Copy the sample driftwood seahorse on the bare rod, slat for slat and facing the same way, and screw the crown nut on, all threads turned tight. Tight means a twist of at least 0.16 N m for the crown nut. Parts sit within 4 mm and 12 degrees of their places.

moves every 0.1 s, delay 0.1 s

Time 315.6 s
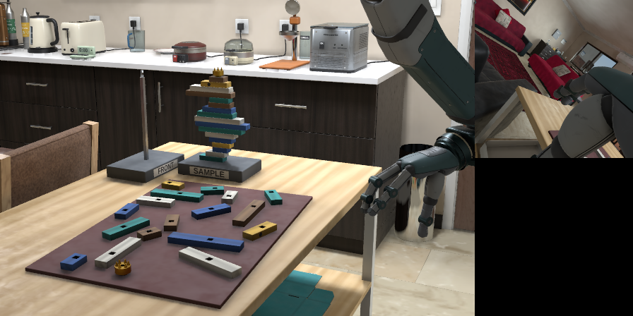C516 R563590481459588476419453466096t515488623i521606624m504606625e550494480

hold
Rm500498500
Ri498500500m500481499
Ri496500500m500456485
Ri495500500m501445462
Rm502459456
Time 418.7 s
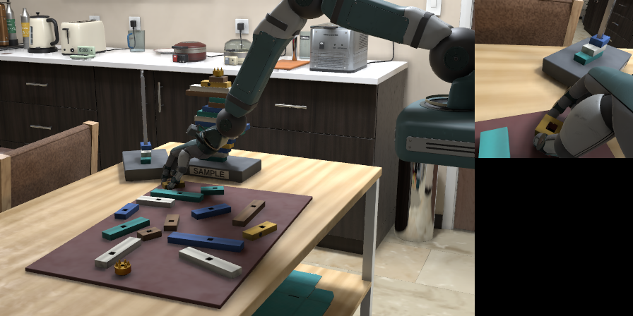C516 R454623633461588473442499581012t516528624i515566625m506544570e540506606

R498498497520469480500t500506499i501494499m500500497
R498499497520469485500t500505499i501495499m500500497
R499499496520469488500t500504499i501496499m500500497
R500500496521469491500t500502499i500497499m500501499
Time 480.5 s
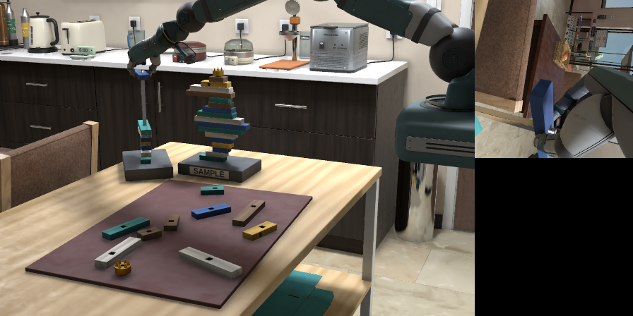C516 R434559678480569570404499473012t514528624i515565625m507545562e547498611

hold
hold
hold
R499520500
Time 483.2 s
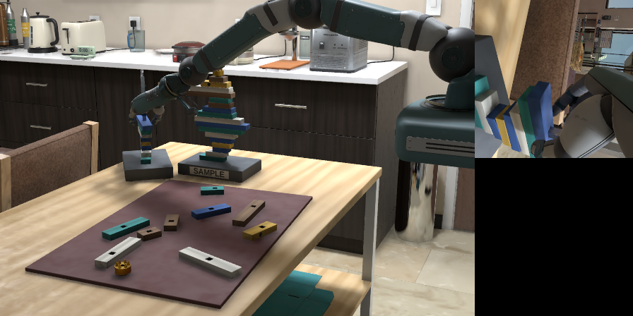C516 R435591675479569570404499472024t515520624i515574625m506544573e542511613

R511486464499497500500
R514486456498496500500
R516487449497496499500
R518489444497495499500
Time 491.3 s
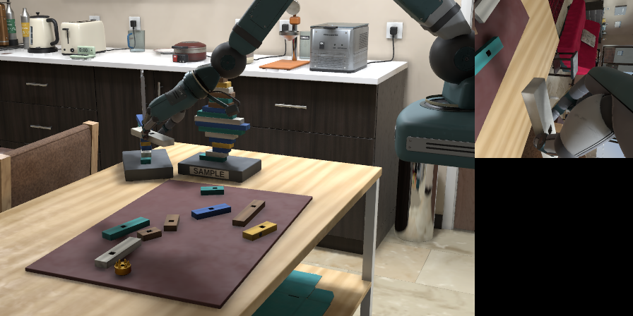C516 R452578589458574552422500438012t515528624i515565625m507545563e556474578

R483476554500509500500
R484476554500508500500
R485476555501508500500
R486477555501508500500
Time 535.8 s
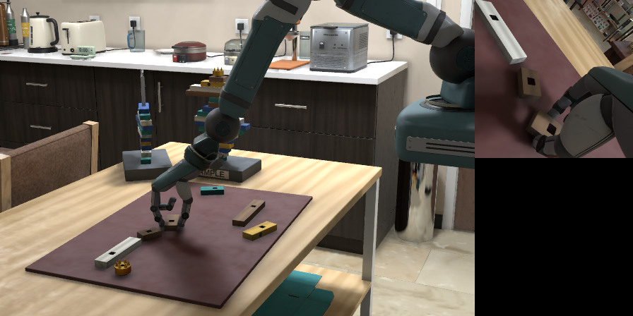C516 R463623566500600496400500501014t515526624i515567626m506543574e539496573

R500500500501498500500t501504499i501494498
R501500498508488501500t500504499i500495499m500500497
R503500497515478502500m500500497
R504500496519474503500t500506499i501495499m500500497
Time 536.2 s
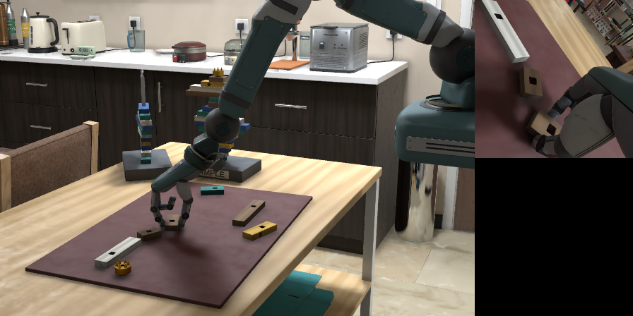C516 R463623565499600505401499489013t515526624i515565625m506543571e539496572

R505501496520473505500t500505499i501495499m500500497
R506501496521472508500t500504499i501496499m500501498
R506502496522472512500
R507503497524472517500t500503500i500497500m500500501
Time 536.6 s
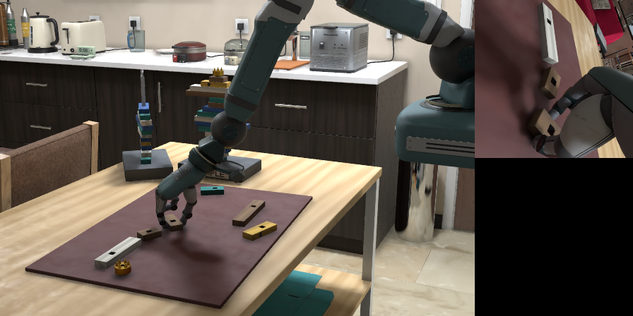C516 R465623565485595528411499454013t515526624i516565625m506544567e540495570

R508504498524475519500
R505502499515485513500i500496499
R502500499506495505500i500497499
R500500500501499501500t500502499m500500501
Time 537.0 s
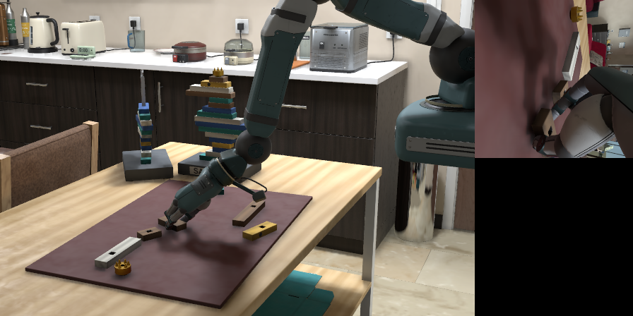C516 R466623564452576544432500427014t515525624i515565626m506544568e538498568

Ri500499500m500500502
Rt500501500m500500503
hold
Ri500499500m500500501
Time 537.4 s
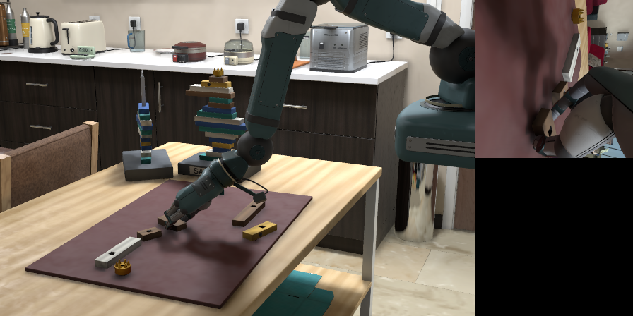C516 R466623564451575545433500426014t515525624i515566626m507543570e538498567

Rt500500499m500500498
Rt500498500i500502500
Rt500496500i500504500
hold
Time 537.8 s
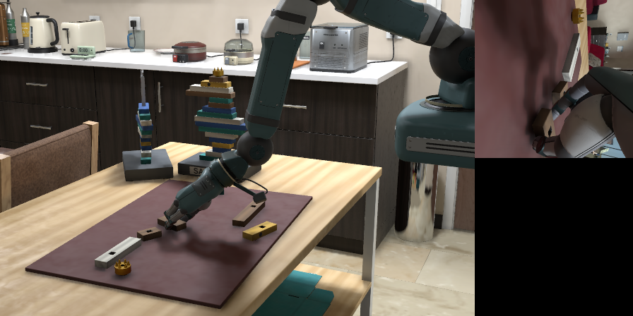C516 R466623564451575545432500426015t515524624i515566626m507543569e538498567

Rt500499500i500504500m500500502
hold
Rm500499503
Rm500500502
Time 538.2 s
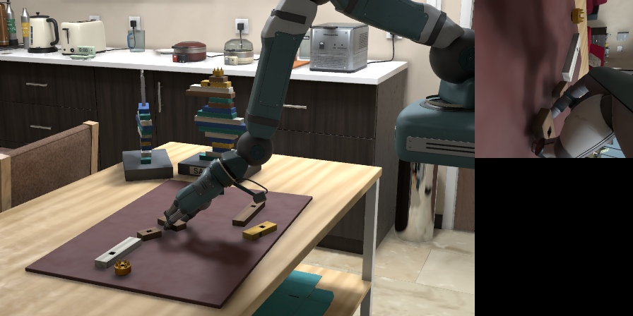C516 R466623564451575545432500426020t515522624i515571626m507543571e538498567

Rm500500502
Rm500500502
Rm500501502
hold
R500500500499501499500t500505500i500493499
R499500501498502498500
R499499502498502498500t500505500i500494500
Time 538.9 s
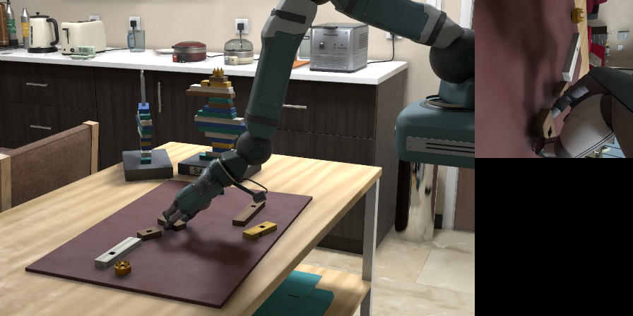C516 R466624565453576544431500427015t515525624i515567625m507544574e538498568

Rt500501500i500498500
Rt501507498i501493498m500500499
Rt501514496i502486495m500500497
R499494502500501500500t502521494i503481493
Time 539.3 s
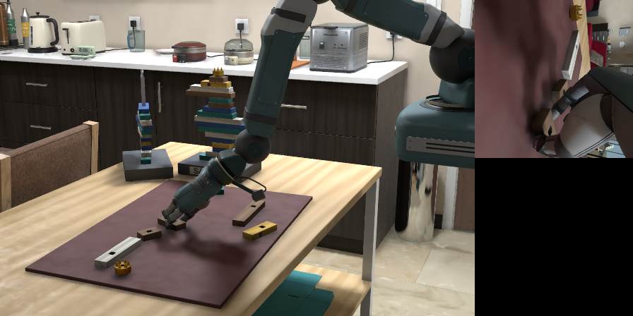C516 R466623565454577544431500428013t515526624i515565625m507544574e539498568

R498484507500502500500t502520494m500500497
R496473515500503500500t502520494i503482494m500500497
R493466525500505500500m500500497
R490462535500507500500m500500497
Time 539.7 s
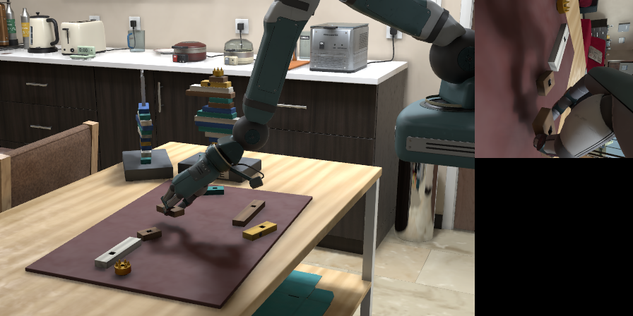C516 R464613571456577546427499431012t515527624i516564625m507544569e543490571

R488460542500508500500
R487459546500509500500m500500497
R486460548500509500500
R486462550500509500500m500500497
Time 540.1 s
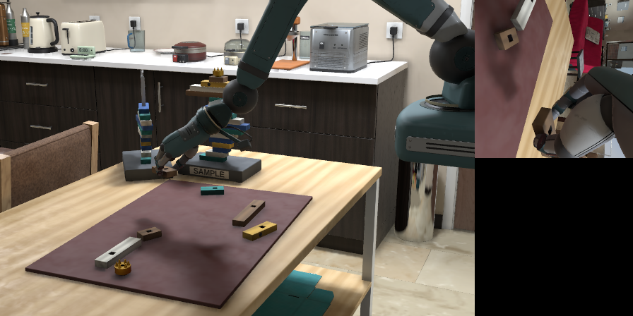C516 R459598587461577550420499439012t515527624i516565625m507544566e548482578

R486463551500509500500
R486464551501508500500m500501498
R486465551501508500500
R486465552500508500500
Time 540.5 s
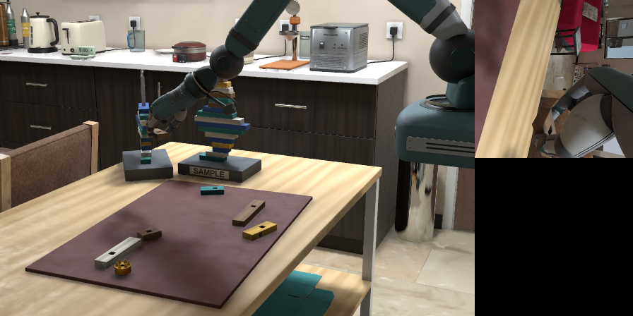C516 R453582609468577555413500450012t515527624i516565625m507545564e554477585

R486466553500508500500
R486467553500508500500
R486468553500508500500
R485469554500507500500
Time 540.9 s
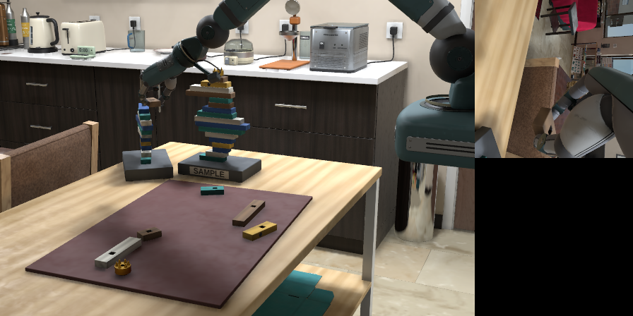C516 R446565634476578558407500462012t515527624i516565625m507545563e556477594

R485470554501507500500
R485471555501507501500
R486473556501507501500
R486477554500506500500
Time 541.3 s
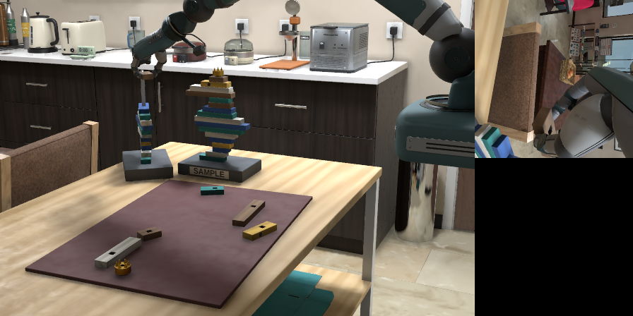C516 R440554655482577561404500471012t515527624i516565625m507545563e554481600

R487483550500506500500
R489492541501504501500
R492502530501503501500
R495506518
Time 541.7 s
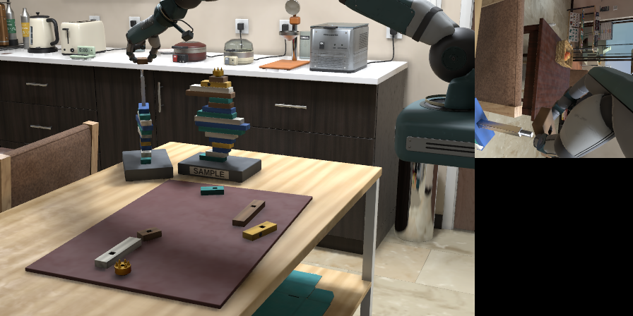C516 R435549676487578562402500479012t515527624i516565625m507545563e547497611

R498504508
hold
hold
hold
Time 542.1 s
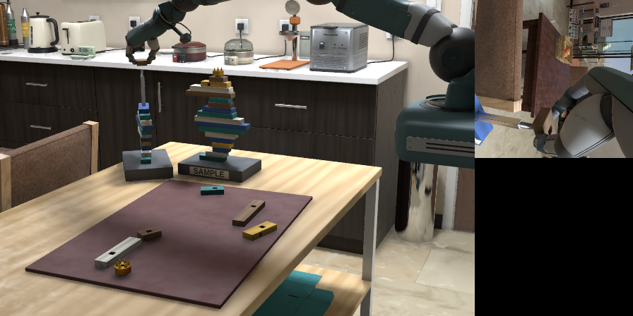C516 R434550678487577562402500480012t515527624i516565625m507545563e546500612

R500503500502499502500
R500506499504498502500
R500509499503498502500
R500513500
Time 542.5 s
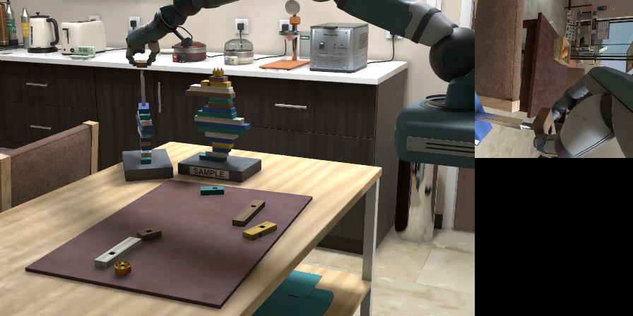C516 R434552678484575565403499478012t515527624i516565625m507545563e547498612

R500515500500500500500
R500515500
R500513500
R500511500
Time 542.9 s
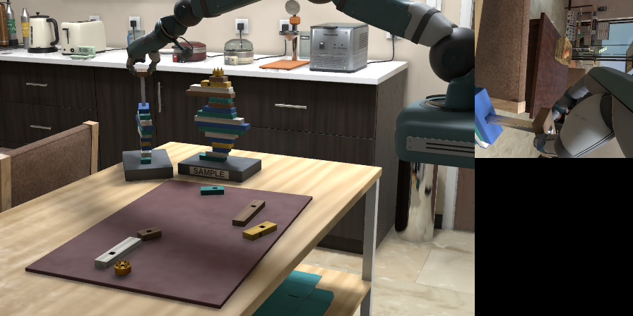C516 R434559678484574565403498478012t515527624i516565625m507545563e546500612

R500507500
R500505500
hold
hold
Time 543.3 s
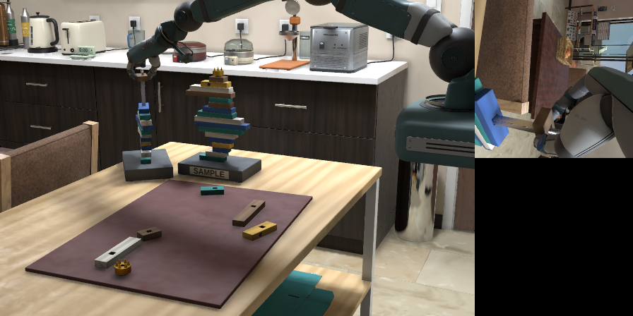C516 R434560677484574565403498478012t515527624i516565625m507545563e546500612

R500517500
R500533500
R499540500
R500536500
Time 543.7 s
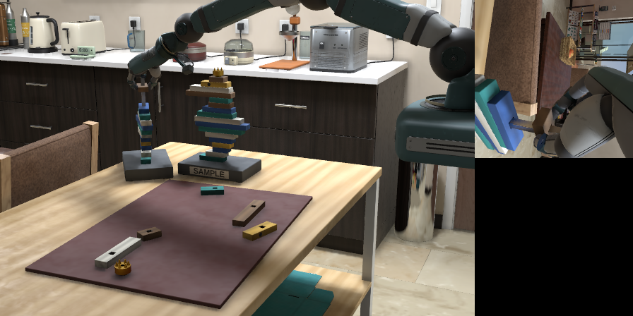C516 R434570678484574565403498478012t515527624i516564625m507545563e545503613

R500525500
R500512500
R500503500
hold
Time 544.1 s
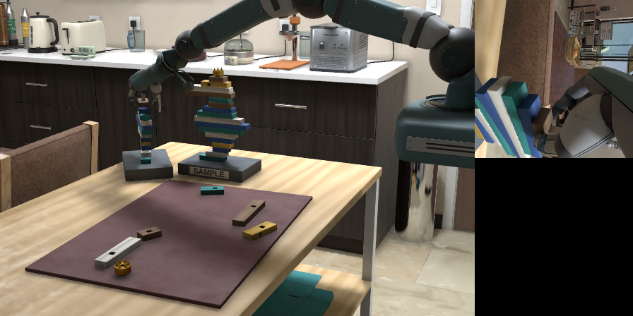C516 R434578677484574565403498478012t515527624i516565625m507545563e543507614

hold
Rt503515496i502486496
Rt501505499i501495499
Rt500499500i500501500
Rt500497500i500503500
Rt500495500i500505500
Rt500483500i500518500m500499505
Rt500480500i499521500m500498507
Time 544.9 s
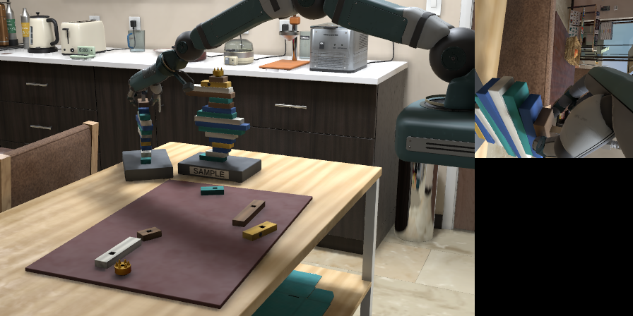C516 R434579678484574565403498478023t515520624i516573625m507545564e543508614

Rt500485500i499516500m499498508
Rm499500506
hold
Rm500501502
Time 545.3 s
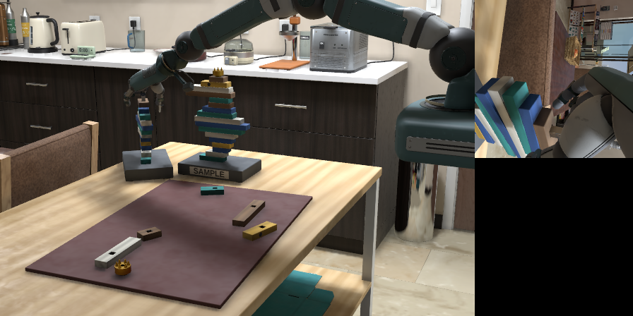C516 R434579678484574565403498478045t515505624i515588625m506543572e543508614

hold
Rm500500501
R500499500
R500499498
R502498489499500500500
R506499478497500500500
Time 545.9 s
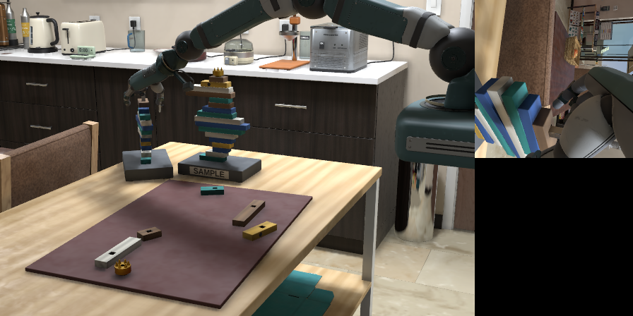C516 R434579677484574565403498478046t515505624i515588625m506544574e543507613

R510505469494501499500
R515515463491502498500
R522522459489504498500
R529525458489505498500
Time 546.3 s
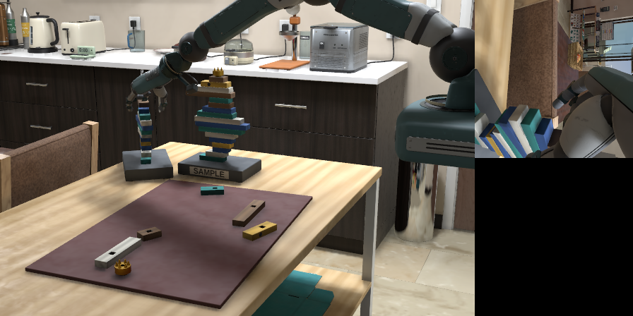C516 R438582664485580558402497479046t515505624i515589625m506544574e545499609

R535525459490504498500
R537526460491504498500
R539526462491504498500
R540525464492504498500
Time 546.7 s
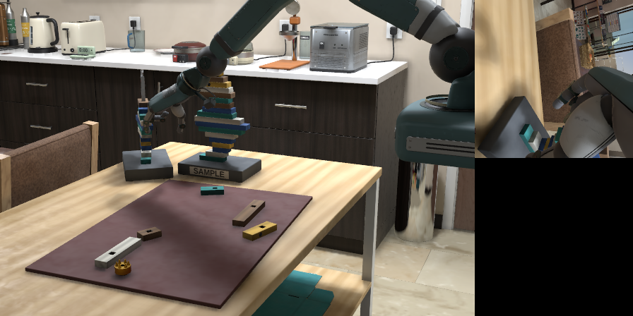C516 R453593646490588547401497485046t515505624i515589625m506544574e549489603

R542525465493503498500
R542526466494503497500
R537525470494502498500
R532524475495502498500
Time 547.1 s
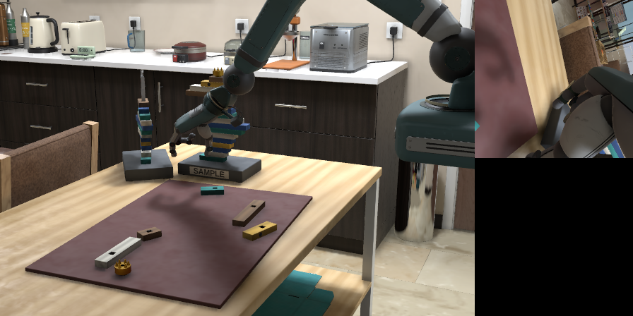C516 R472604631494593537400498491046t515505624i515589625m506544574e552484599

R524522482
R515520488498500499500
R507512494
R502504498
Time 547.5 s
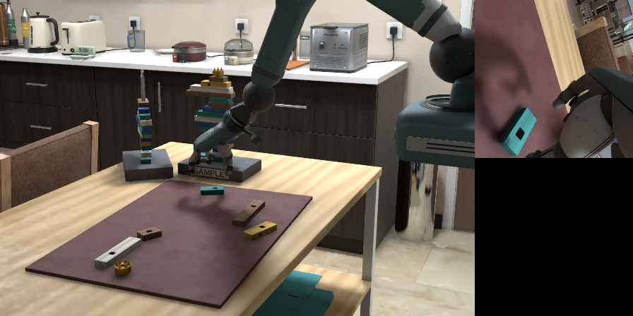C516 R483614622497594533400499492046t515505624i515589625m506544574e550485598

hold
R500500500
R500502500
R500509500
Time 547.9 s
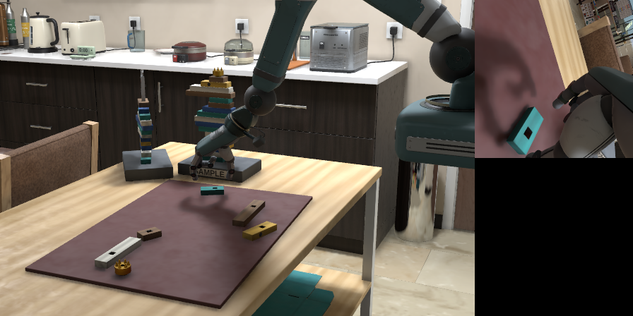C516 R483615622497594533400499492046t515505624i515589625m506544574e550485598

R500516500
R499518501
R499515501500500500500
R501509500
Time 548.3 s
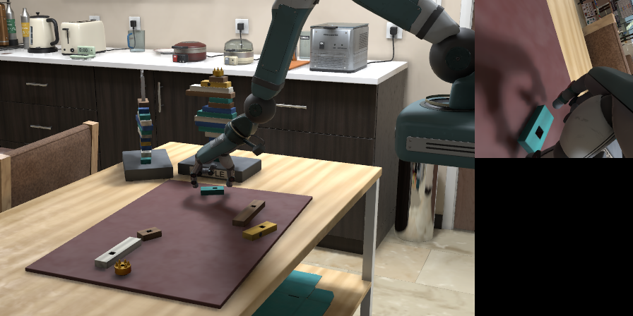C516 R483622622497594533400500492046t515505624i515589625m506544574e546491599

hold
hold
hold
Rt500505500i500495500
hold
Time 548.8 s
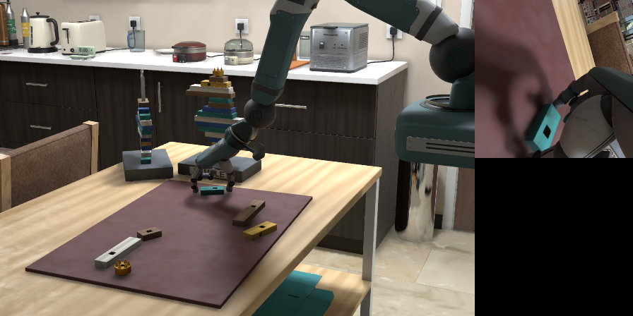C516 R483623622497594533400500492046t515505624i515588625m506544574e546491599

Rt500505500i500495500
Rt500501500i500498500
Rt501506500i501493500m500500499
Rt500502500i500498500m501500500
Rt500504500i500495500m500500499
Rt500508500i500492500m500500497
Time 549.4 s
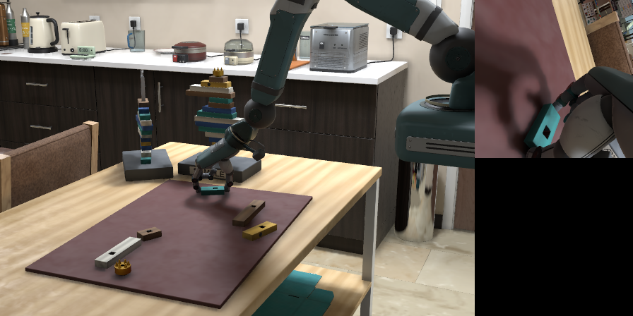C516 R483623622497594533400500492036t515511624i515581625m506544574e546491599

R499500501494507500500
R499500503485519501500m500500497
R499499504480527502500t501505500i501495500m500500497
R500500504479529504500t502504500i501496500m500500497
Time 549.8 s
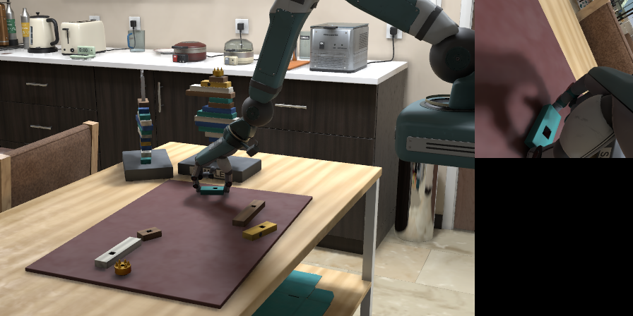C516 R483623622501598519401499511035t514512625i515580626m506544570e546491600

R501500504480530506500t501503500i500497500
R502500504481529508500t500502500i500498500
R503500503482529511500m500500501
R504501503482529514500m500500502
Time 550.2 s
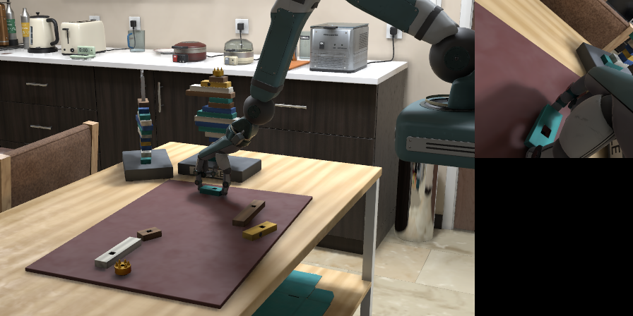C516 R483623622492599489415499553036t515511625i515581626m506544568e547491602

R504502503482529517500
R505503502482529522500t500503500i500497500
R505502501486522519500t500504500
R503501501493510509500
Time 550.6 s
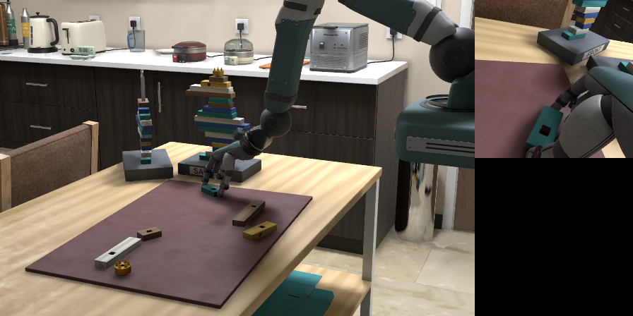C516 R484623622458587473445499584036t515511625i515581626m506544570e546494605

Ri500496499
Rm500500499
R500500500500500500500
hold
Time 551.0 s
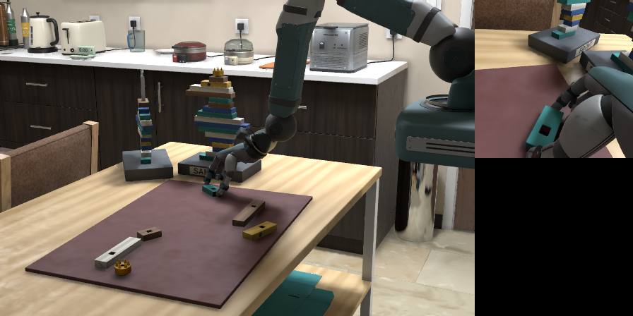C516 R484623623453584472449500586036t515511625i515581625m506544569e545496605

Rt500502499i501498500m500500501
Rt500501500i500499500
Rt500501500i499500500m500501500
Rt500498500i500502500m500500499
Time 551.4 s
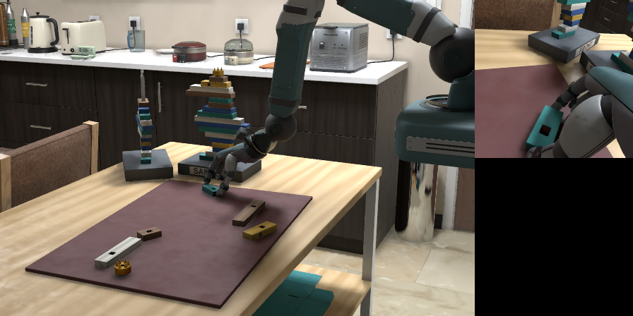C516 R484623623453584472449500586037t515511625i514581625m506544570e545496605

Rt500496500i500504500
Rt500495500i500505500
Rt500497500i500505500m500500502
Rm500500503
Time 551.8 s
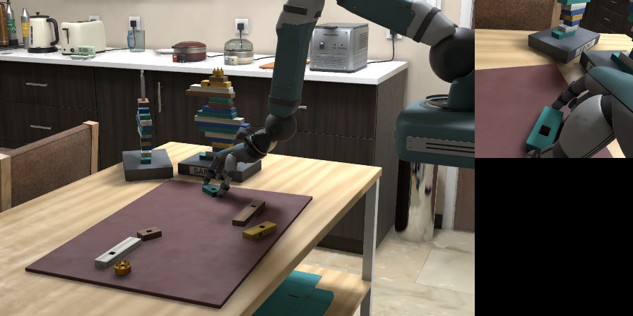C516 R484623623453584472449500586044t515506625i514587625m506544569e545496605

Rm500500504
R500495500m500500503
R500486500m500500502
R501484500
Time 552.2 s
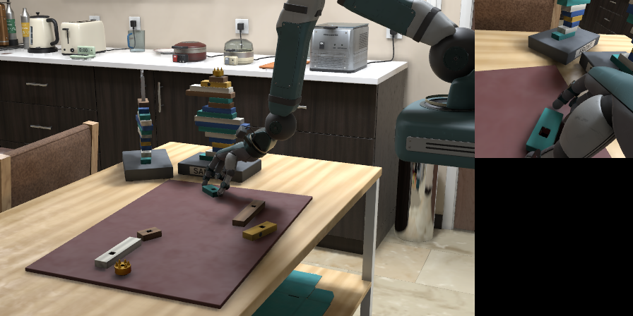C516 R484622623453584472449500586044t515506624i515588625m506544573e546495605

R500491500m500500501
hold
hold
hold
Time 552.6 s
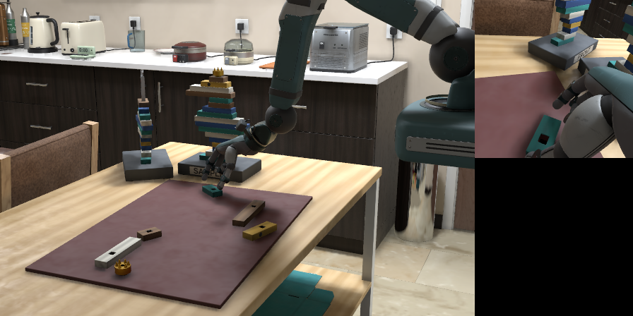C516 R484618623453584472449500586045t515506624i515588625m506544574e548491604

R500484499509491497500t500511500i500487500
R499471497517482493500
R499476495522477490500t500510500
R498488495525474489500t500502500
